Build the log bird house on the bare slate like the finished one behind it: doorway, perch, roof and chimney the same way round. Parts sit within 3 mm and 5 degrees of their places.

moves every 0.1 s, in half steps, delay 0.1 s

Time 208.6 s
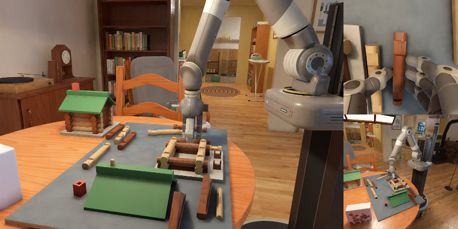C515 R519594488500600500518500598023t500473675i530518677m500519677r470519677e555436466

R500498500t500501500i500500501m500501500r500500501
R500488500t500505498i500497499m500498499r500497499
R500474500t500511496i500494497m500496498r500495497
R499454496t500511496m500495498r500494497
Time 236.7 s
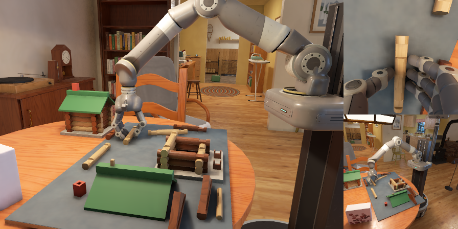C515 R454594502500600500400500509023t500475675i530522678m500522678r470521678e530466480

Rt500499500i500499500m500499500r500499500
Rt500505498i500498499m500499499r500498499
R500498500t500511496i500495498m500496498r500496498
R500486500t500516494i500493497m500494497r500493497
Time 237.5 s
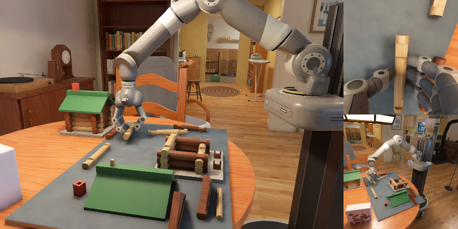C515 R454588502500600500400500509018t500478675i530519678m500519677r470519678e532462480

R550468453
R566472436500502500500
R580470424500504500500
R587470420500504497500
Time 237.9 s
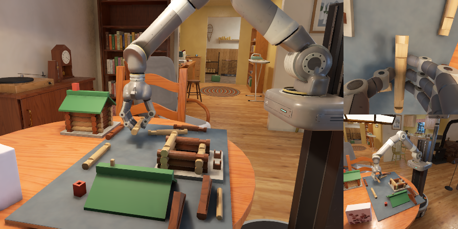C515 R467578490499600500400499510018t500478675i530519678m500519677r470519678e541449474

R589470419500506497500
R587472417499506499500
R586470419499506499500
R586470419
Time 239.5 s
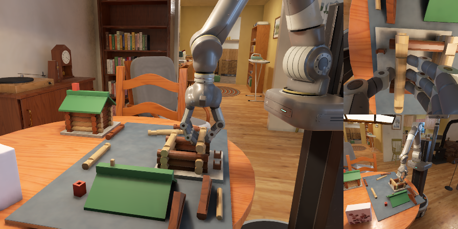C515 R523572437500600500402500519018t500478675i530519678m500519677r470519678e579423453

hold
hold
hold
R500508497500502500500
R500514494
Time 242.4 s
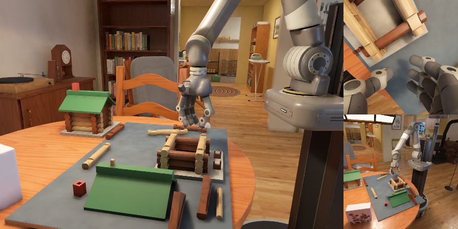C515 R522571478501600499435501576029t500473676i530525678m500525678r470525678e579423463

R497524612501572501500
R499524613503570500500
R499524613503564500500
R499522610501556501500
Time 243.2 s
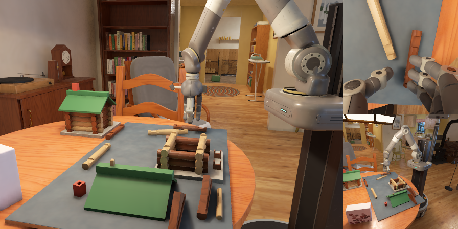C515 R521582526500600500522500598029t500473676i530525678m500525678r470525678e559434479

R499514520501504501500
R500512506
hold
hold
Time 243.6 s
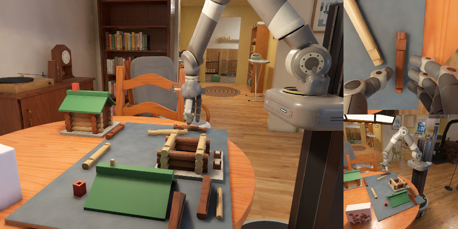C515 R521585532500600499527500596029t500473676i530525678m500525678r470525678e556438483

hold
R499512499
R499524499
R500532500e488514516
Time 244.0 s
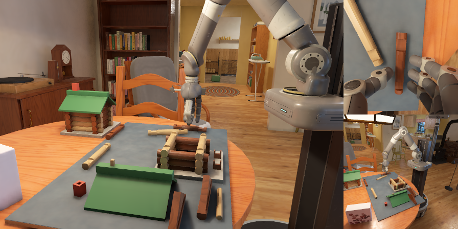C515 R521586532500600500527500596029t500473676i530525678m500525678r470525678e555438483

R499532499e489514518
R501524499501500501500
R499514499t500503500i500495500m500496500r500496500
R500506500t500504500i500494500m500495500r500495500
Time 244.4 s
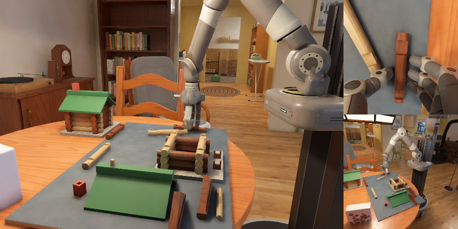C515 R521593532500600500527500596029t500473676i530525678m500525678r470525678e553441487

Rr500495500
Rt500504500i500494500m500495500r500495500
Rt500504500m500495500r500495500
Rt500504499i500497499m500499499r500498499
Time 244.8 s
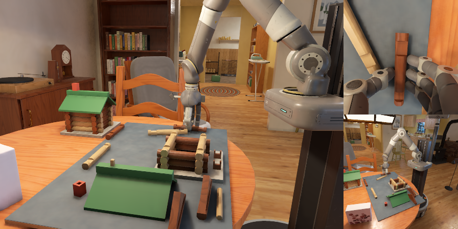C515 R521594532500600500527500596022t500476676i530520679m500521678r470521678e552442487

R500502500t500509497i500496498m500497499r500496498
R500500500t500513495i500494497m500495498r500495497
R500488500
R501472499t500513495i500493497m500494498r500493498
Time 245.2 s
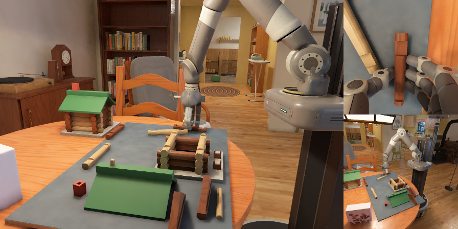C515 R521594532500600500527500596019t500477675i530519678m500519678r470519678e552442487

R500454494
R498444486i500493498
R495452461
R493466434499498499500
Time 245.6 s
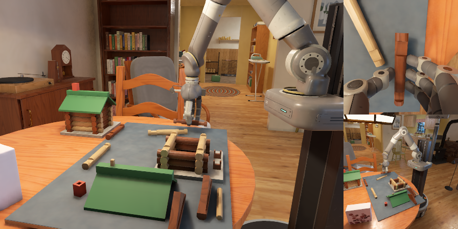C515 R521584530499600500527500596019t500477675i530519678m500519678r470519678e557436482

R489470409
R488468390501496499500
R490468383
R487468383499496499500
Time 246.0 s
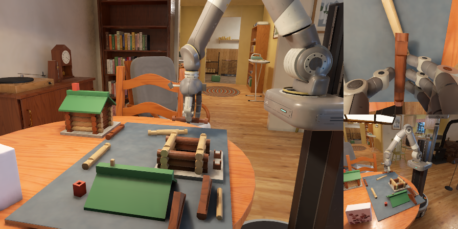C515 R519578514500600500525500597019t500478675i530519678m500519678r470519678e565430469

R486468384497496500500
R486468384497496500500
R489468385499496499500
R490470389499496499500
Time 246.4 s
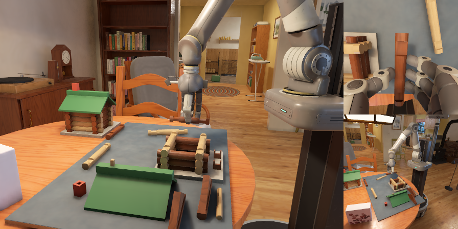C515 R516570485499600500522500598019t500477675i530519678m500519678r470519678e575425458

R490478404
R492490427
R493512453497498500500
R497528476
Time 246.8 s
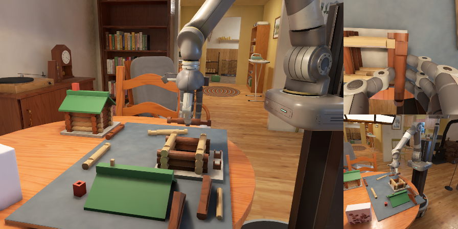C515 R514565463500600500520500598019t500477675i530519678m500519678r470519678e580423452

R499526490
R500516497500500500500
hold
R501502501
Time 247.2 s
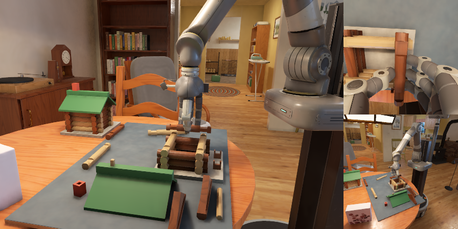C515 R514570460500600500520500598019t500477675i530519678m500519678r470519678e576425450

hold
hold
R499506499
R497514497501502501500
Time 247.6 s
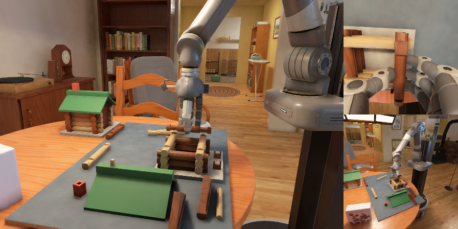C515 R514570460500600500520500598019t500477675i530519678m500519678r470519678e576425450

R499518496
R500518497
R500514500
R500510500t500509497i500494498m500495498r500495498
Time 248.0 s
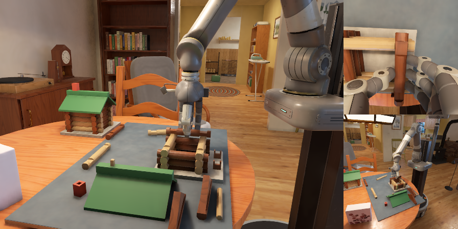C515 R514574459500600501520500598019t500477675i530519678m500519678r470519678e573426449

R500506500t500503499i500498499m500498499r500498499
Rt500499500i500501500m500501500r500501500
Rt500498500i500502500m500502500r500502500
R500502500t500497500i500504500m500504500r500504500
Rt500497500
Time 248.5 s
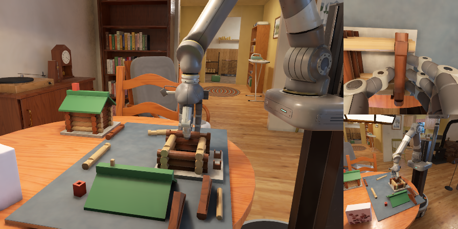C515 R514575459499600500520500598021t500476675i530520678m500520678r470521678e572427448

hold
R500496500t500499500i500504500m500503500r500503500
R500486500t500499500i500503500
R499472501
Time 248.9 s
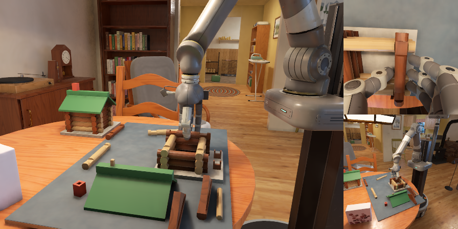C515 R514575459499600500520500598027t500473675i530523678m500524678r470524678e572427448

R496458504
R491452508
R476468521499508499500
R457488536497518500500
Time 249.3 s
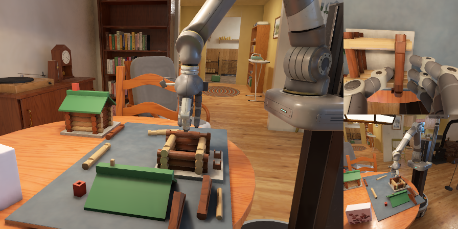C515 R512567460499600500521500598029t500473676i530526678m500525678r470526678e578424450

R436504554494534502500
R424508568491548502500
R418510573490560504500
R415512576491570508500
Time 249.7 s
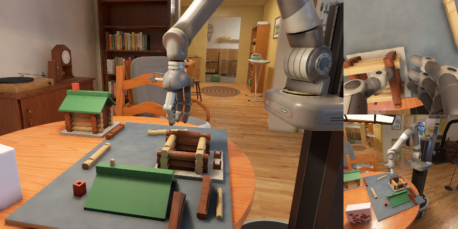C515 R499566471498600496544504590030t500473676i530526678m500525678r470526678e568428452

R418512573491574511500
R421510570492574512500
R421510570495576512500
R419510569496576514500
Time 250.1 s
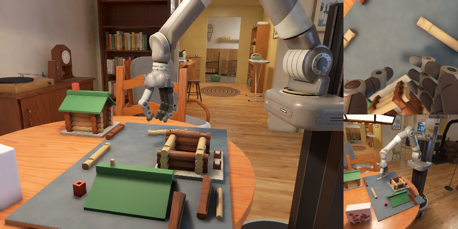C515 R480569487489599493584513552030t500473676i530526678m500525678r470526678e554437454

R415510570498572513500
R413510574499566514500
R421510567501554513500e451550506
R433510557502538509500e457548509
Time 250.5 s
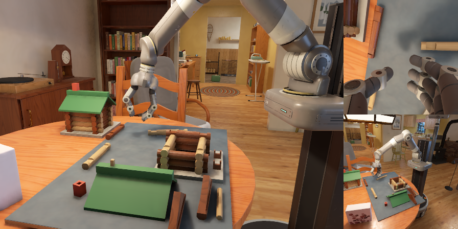C515 R461571503478598499598522500030t500473676i530526678m500525678r470526678e542449454

R451516541502522506500
R467526524501510504500
R474538513
R474546507
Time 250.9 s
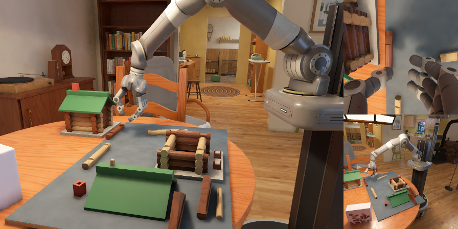C515 R450575513475597504595525481030t500473676i530526678m500525678r470526678e534458457

R473544505
R473536505
R480524502
R489514502
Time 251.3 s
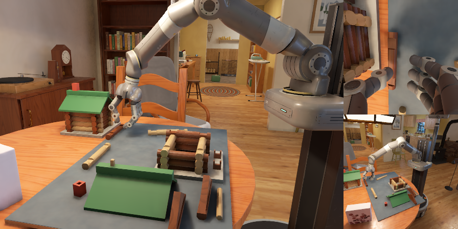C515 R444584515475597505595526481030t500473676i530526678m500525678r470526678e528467459

hold
hold
hold
R493508501
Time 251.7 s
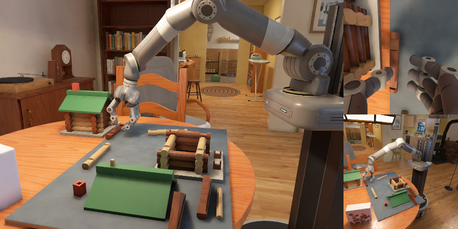C515 R442586515475597505595526481030t500473676i530526678m500525678r470526678e527469460

R483516502500502500500
R477524504501502499500
R477524504
R484518503
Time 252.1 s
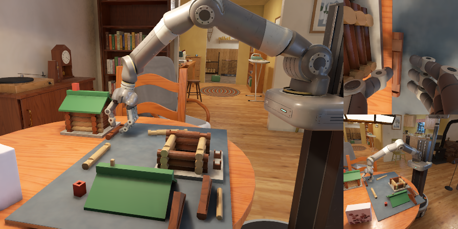C515 R439589516475597505595526480030t500473676i530526678m500525678r470526678e525473460

R489510502
hold
Rt500498501
hold
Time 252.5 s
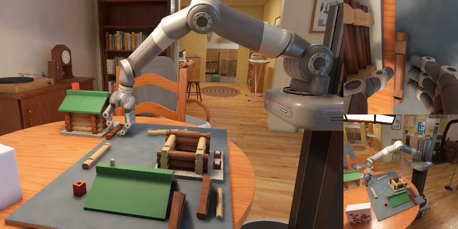C515 R437593516475597506595526481029t500474675i530526678m500525678r470526678e523477461

Rt500504500i500495500m500496500r500495500
R499498501t500505500
Rt500505500i500495500
Rt500505500i500495500m500496500r500495500
Rt500504500i500495500m500496500r500495500
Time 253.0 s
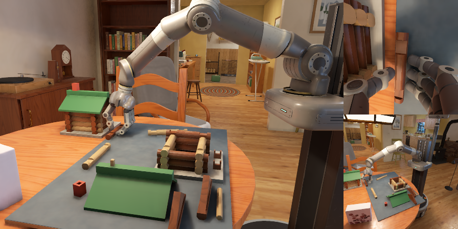C515 R436592516475597506595526481023t500476676i530522678m500522678r470522678e523477461

Rm500496500
Ri500499499m500501500r500499499
Rt500508497i500497498m500499499r500498499
Rt500513495i500495498m500496499r500495498
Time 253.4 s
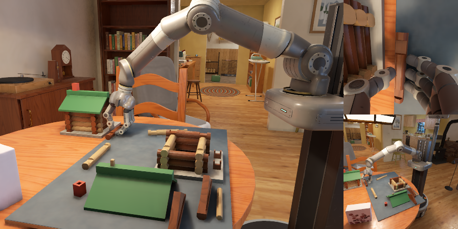C515 R436592516475597506595526481018t500478676i530519679m500519678r470519678e523477461

Rt500514494i500493498m500495498r500494498
Ri500492498m500494499r500493498
Rm500494498r500492497
hold
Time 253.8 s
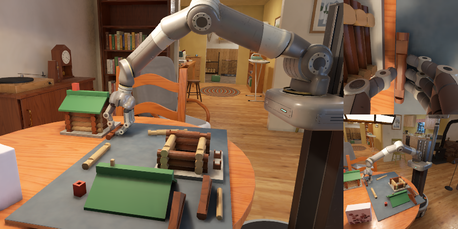C515 R437592516475597506595526481015t500481675i530519678m500519678r470519678e523477461

hold
R507490499
R516478497
R529464493
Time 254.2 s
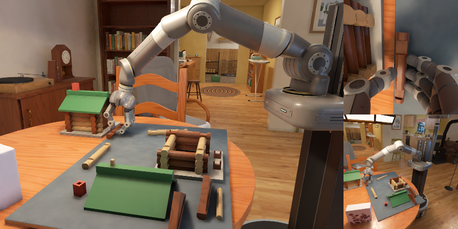C515 R438591516475597506595526481013t500482675i530518678m500518677r470518677e524476461

R540458491t500507498i500496499r500496500
R535454491t500491505i500504502m500502503r500504503
R526456490t500490505i500505502m500503502
R527464473499494499500
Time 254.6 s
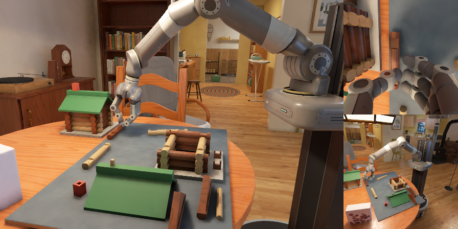C515 R445581514474596506595526481003t500489673i530513677m500515677r470514677e529466458

R529476464499490499500
R517488477
hold
hold
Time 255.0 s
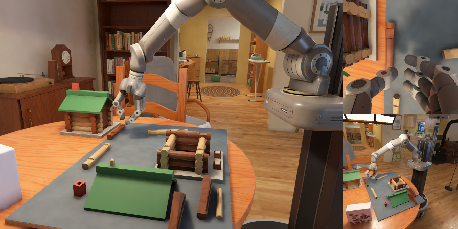C515 R449577509474597504595526485011t500482676i530516678m500517678r470516678e534458455

R500500500500500500500
R500500500
R500500500t500499500i500501500r500501500
R496504504500500497500t500490500i500509500m500509500r500509500
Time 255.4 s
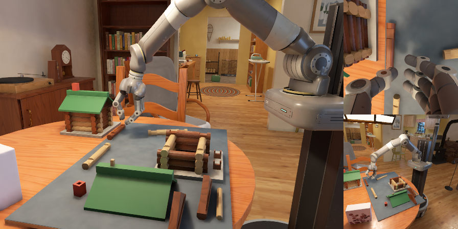C515 R449577509474597504595526485012t500482676i530516678m500517678r470516678e534458455

R491510508499500496500
R484522515498502491500i500508500r500508500
R478530520498504489500
R476532521499502487500
